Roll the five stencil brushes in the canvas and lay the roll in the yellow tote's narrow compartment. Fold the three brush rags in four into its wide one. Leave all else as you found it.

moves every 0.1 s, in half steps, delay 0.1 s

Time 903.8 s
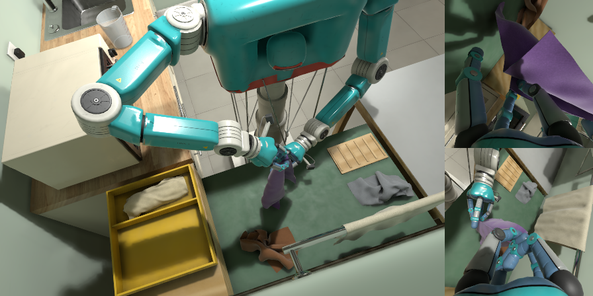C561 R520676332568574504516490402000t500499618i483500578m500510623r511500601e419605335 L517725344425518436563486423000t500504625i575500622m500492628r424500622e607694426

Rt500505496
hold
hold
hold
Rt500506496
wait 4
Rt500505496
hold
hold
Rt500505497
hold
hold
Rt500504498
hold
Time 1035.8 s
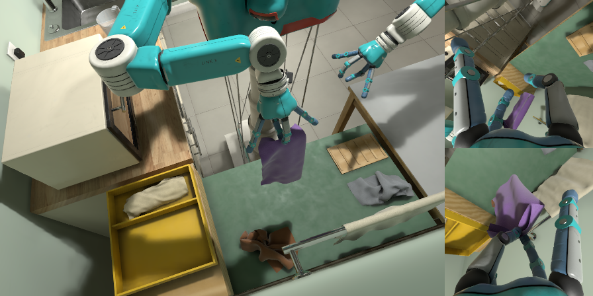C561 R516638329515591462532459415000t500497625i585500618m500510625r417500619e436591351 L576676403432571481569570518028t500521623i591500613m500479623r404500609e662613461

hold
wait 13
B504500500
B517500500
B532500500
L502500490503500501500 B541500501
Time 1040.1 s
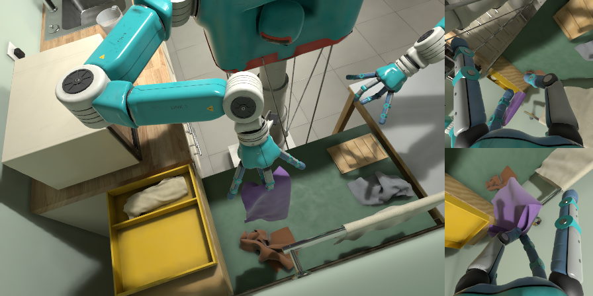C561 R500638301515591461531458415000t500497625i585500618m500510625r417500619e419590335 L583676379432571482568571518028t500521623i591500613m500479623r404500609e668613437

R413498490497502499500e429480548
R408496490
R403496488498502501500
R399498489498502501500
R396498491497502499500
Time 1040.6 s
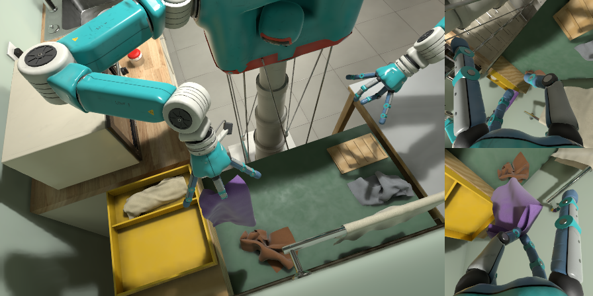C561 R475638297514590459530457415000t500497625i585500618m500510625r417500619e399584351 L583676379432571482568571518028t500521623i591500613m500479623r404500609e668613437

R395498489497502499500
R396498491497500499500
R396500493496500500500
R401500493
R404502494497500499500
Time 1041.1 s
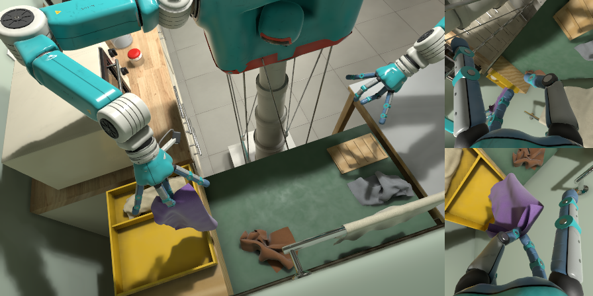C561 R446639295515589456529454416000t500497625i585500618m500510625r417500619e387577370 L583676379432571482569571518028t500521623i591500613m500479623r404500609e668613437

R408502494497500499500
R415502495497502499500
R420500497497502499500
R426502500497500499500
R432502499
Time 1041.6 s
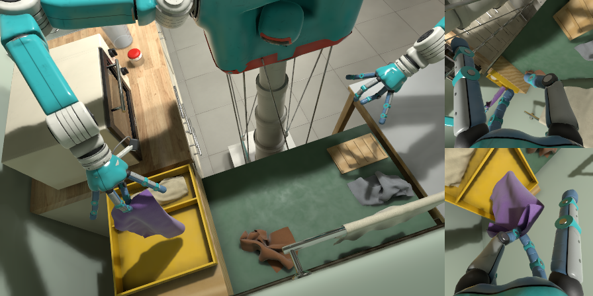C561 R422640293516588454528452417000t500497625i585500618m500510625r417500619e385571382 L583676379432571482569571518028t500521623i591500613m500479623r404500609e668613437

R436502497498500501500
R438502498496500502500
R445502500
R466498502
hold
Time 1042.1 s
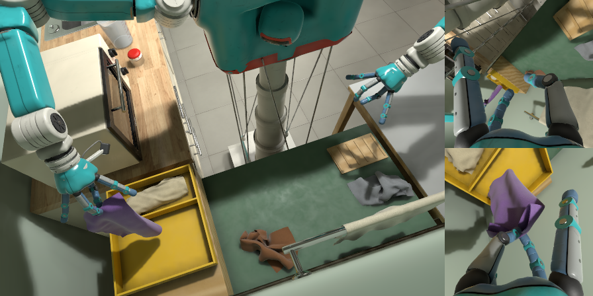C561 R405641293516587453528450418000t500497625i585500618m500510625r417500619e384569385 L583676379432571482569571518028t500521623i591500613m500479623r404500609e668613437

hold
hold
hold
hold
hold
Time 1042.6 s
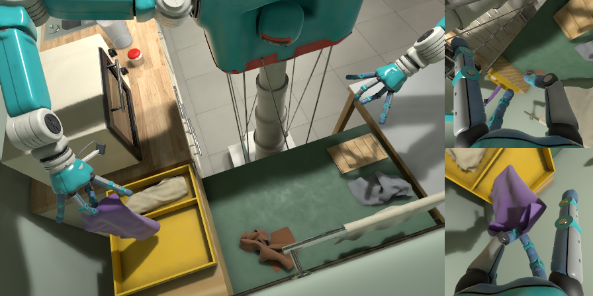C561 R405641293516587453528450418000t500497625i585500618m500510625r417500619e384569385 L583676379432571482569571518028t500521623i591500613m500479623r404500609e668613437

E496498
E479491
R500498500499500498500 E457481
E444476
E452479
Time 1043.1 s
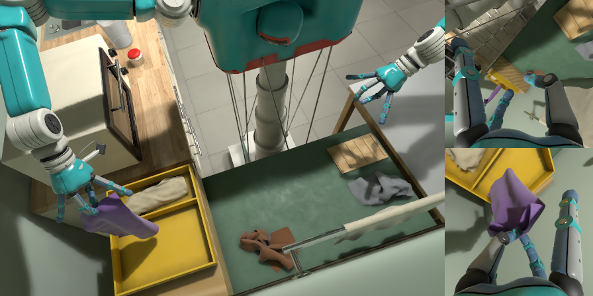C561 R405641293516586452528450418000t500497625i585500618m500510625r417500619e384569385 L583676379432571482569571518028t500521623i591500613m500479623r404500609e668613437

hold
hold
hold
hold
hold
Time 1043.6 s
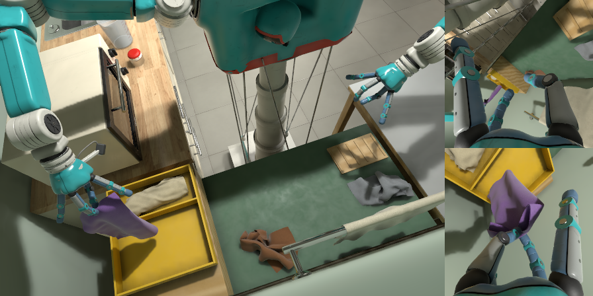C561 R405641293516586452528450418000t500497625i585500618m500510625r417500619e384569385 L583676379432571482569571518028t500521623i591500613m500479623r404500609e668613437

hold
hold
hold
hold
hold
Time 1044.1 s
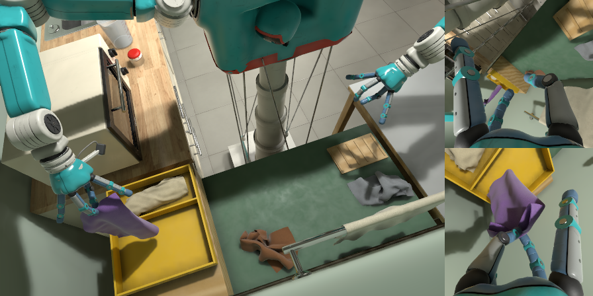C561 R405641293516586452528450418000t500497625i585500618m500510625r417500619e384569385 L583676379432571482569571518028t500521623i591500613m500479623r404500609e668613437

hold
hold
hold
hold
hold
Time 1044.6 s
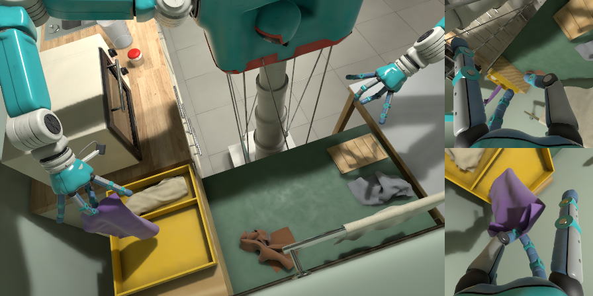C561 R405641293516586452528450418000t500497625i585500618m500510625r417500619e384569385 L583676379432571482569571518028t500521623i591500613m500479623r404500609e668613437

hold
hold
hold
hold
hold
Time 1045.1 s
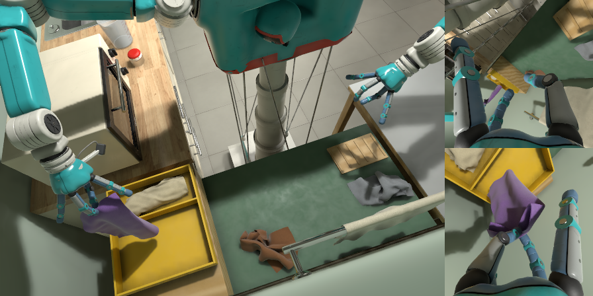C561 R405641293516586452528450418000t500497625i585500618m500510625r417500619e384569385 L583676379432571482569571518028t500521623i591500613m500479623r404500609e668613437

R495506506
R492516509
R490520507
R494522505
R496524501
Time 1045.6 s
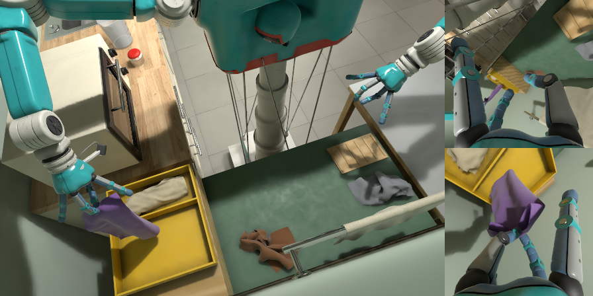C561 R404645294516586453528450418000t500497625i585500618m500510625r417500619e384570385 L583676379432571482569571518028t500521623i591500613m500479623r404500609e668613437

R499526498
R501530492
R503530485
R506526478
R508518474
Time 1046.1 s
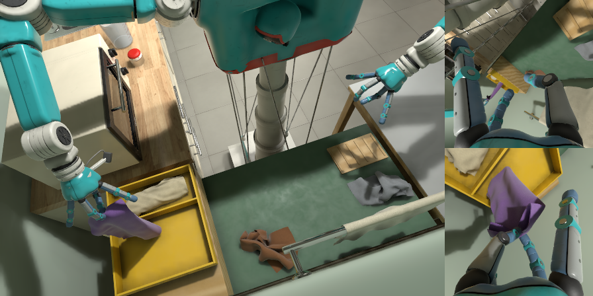C561 R404653291516586453528450418000t500497625i585500618m500510625r417500619e384575380 L583676379432571482569571518028t500521623i591500613m500479623r404500609e668613437

R509512468497500500500
R510510464e506520468
R509512466497500500500e509516466
R509512468e508520471
R509514473497500500500
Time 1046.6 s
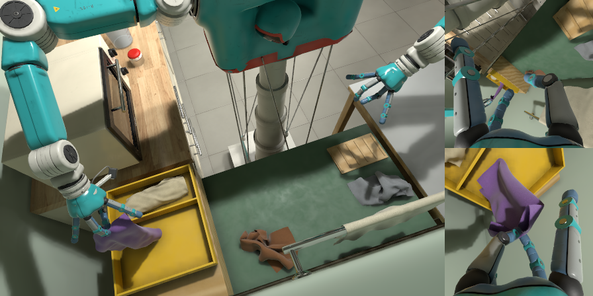C561 R406658282517586451528448419000t500497625i585500618m500510625r417500619e386580372 L583676379432571482569570518028t500521623i591500613m500479623r404500609e668613437

R507514477
R506512478496500498500
R504512479
R504512482497502500500
R503510485
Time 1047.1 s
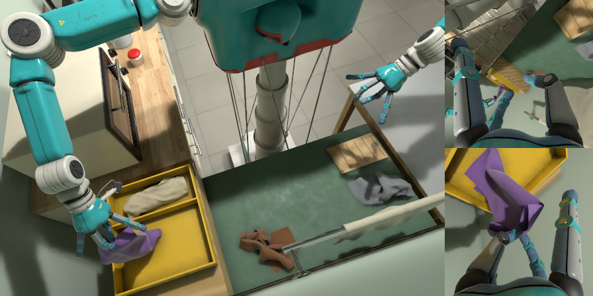C561 R408662275518584449527446420000t500497625i585500618m500510625r417500619e388586366 L583676379432571482569571518028t500521623i591500613m500479623r404500609e668613437

hold
hold
hold
R501498502
hold
hold
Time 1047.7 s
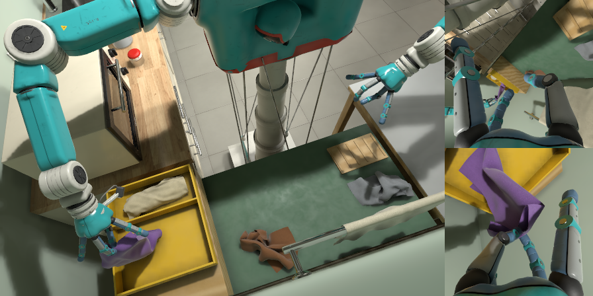C561 R409663274517584449527446420000t500497625i585500618m500510625r417500619e388587365 L583676379432571482569571518028t500521623i591500613m500479623r404500609e668613437

hold
hold
R502502493
R503506485
R504508482
R505510481
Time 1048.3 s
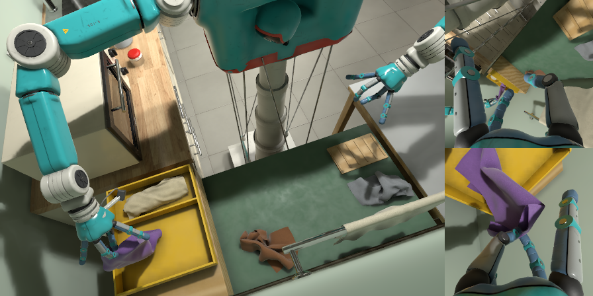C561 R409665271517584449527446420000t500497625i585500618m500510625r417500619e389589363 L583676379432571482569571518028t500521623i591500613m500479623r404500609e668613437

R506512478
R505514476
R506516475
R506518475
R506520475
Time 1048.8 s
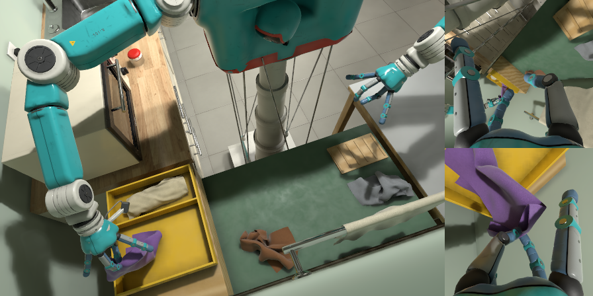C561 R411670264517584449527446420000t500497625i585500618m500510625r417500619e393595357 L583676379432571482569571518028t500521623i591500613m500479623r404500609e668613437

R507522477
R507522477
R506520475
R506520478
R505520481
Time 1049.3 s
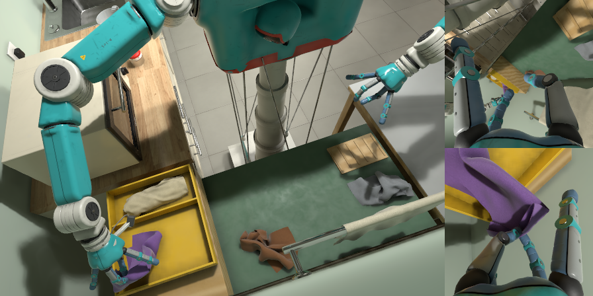C561 R413677257517584449527446420000t500497625i585500618m500510625r417500619e399603351 L583676379432571482569571518028t500521623i591500613m500479623r404500609e668613437

R502518483
R503516485
R505514486
R504512489
R501506494
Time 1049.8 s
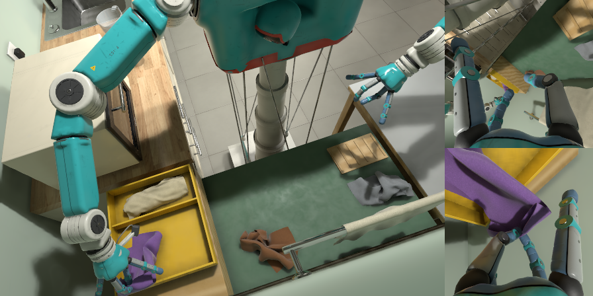C561 R414682253517584449527446420000t500497625i585500618m500510625r417500619e404608347 L583676379432571482569571518028t500521623i591500613m500479623r404500609e668613437

hold
hold
hold
hold
hold
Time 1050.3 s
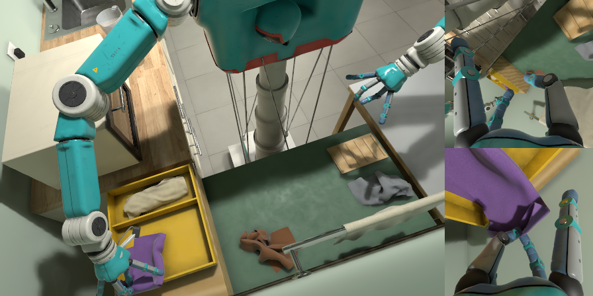C561 R414682252517584449527446420000t500497625i585500618m500510625r417500619e404609347 L583676379432571482569571518028t500521623i591500613m500479623r404500609e668613437

hold
R500496500
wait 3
R499506506
R499516511
R497516515e495500504
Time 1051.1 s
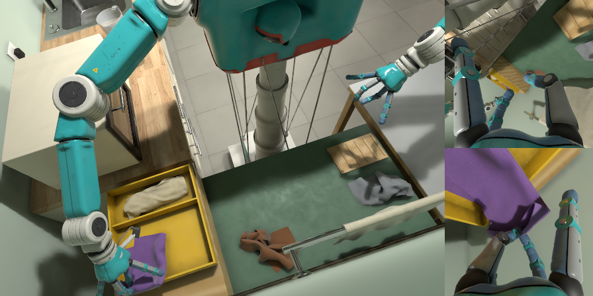C561 R414683253517584449527446420000t500497625i585500618m500510625r417500619e404610347 L583676379432571482569571518028t500521623i591500613m500479623r404500609e668613437

R496510518
R494502522497500500500
R493502530
R491502534499498498500
R492504536
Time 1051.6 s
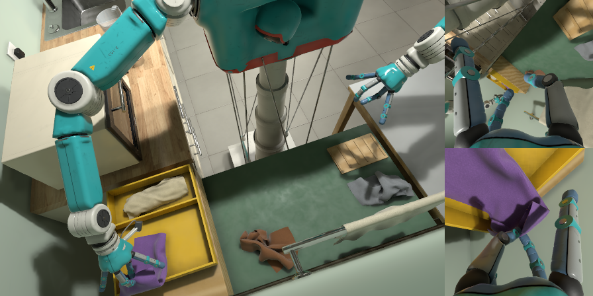C561 R413686259518583448527445421000t500497625i585500618m500510625r417500619e399607352 L583676379432571482569571518028t500521623i591500613m500479623r404500609e668613437

R492506536497500500500
R491510534496500498500
R491514534496500498500
R491516534496500498500
R491516532
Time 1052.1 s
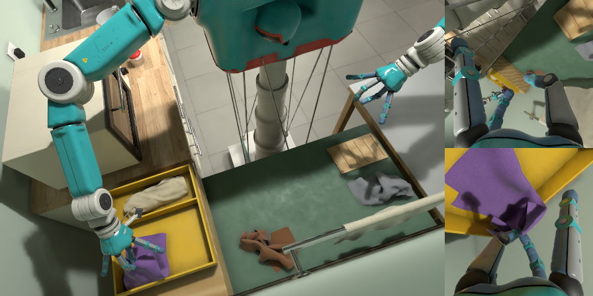C561 R411689268519582445527442423000t500497625i585500618m500510625r417500619e393605358 L583676379432571482569571518028t500521623i591500613m500479623r404500609e668613437

R495516529497500500500
R493516528497500500500
R494516525496500498500
R494516522
R496516521
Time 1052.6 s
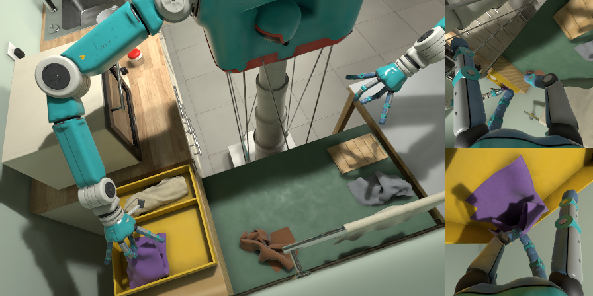C561 R409695276520580443526440425000t500497625i585500618m500510625r417500619e391606362 L583676379432571482569571518028t500521623i591500613m500479623r404500609e668613437

R498514517497500500500
R497512515
R497506510
hold
hold
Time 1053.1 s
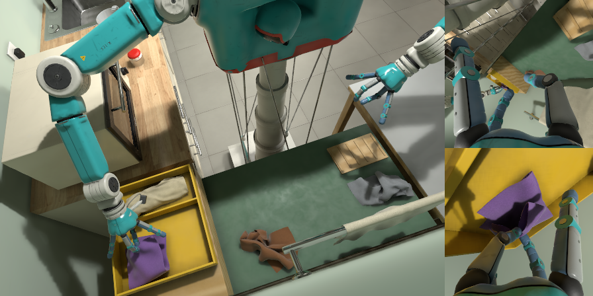C561 R408698279520579442526439425000t500497625i585500618m500510625r417500619e390607363 L583676379432571482569571518028t500521623i591500613m500479623r404500609e668613437

hold
hold
hold
hold
hold
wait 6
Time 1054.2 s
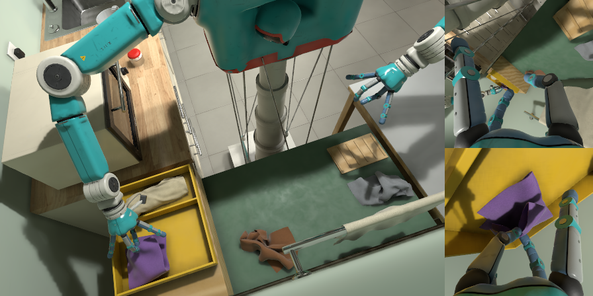C561 R408698279520579442526439425000t500497625i585500618m500510625r417500619e390607363 L583676379432571482569571518028t500521623i591500613m500479623r404500609e668613437

hold
hold
hold
hold
hold
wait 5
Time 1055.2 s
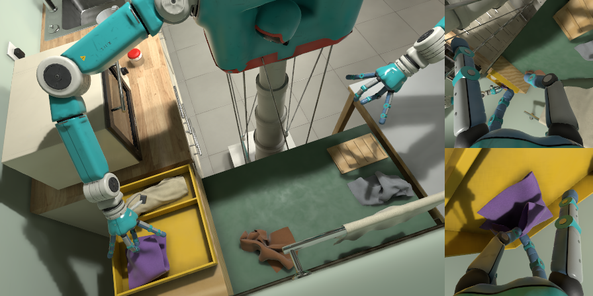C561 R408698279520579442526439425000t500497625i585500618m500510625r417500619e390607363 L583676379432571482569571518028t500521623i591500613m500479623r404500609e668613437

hold
hold
hold
hold
hold
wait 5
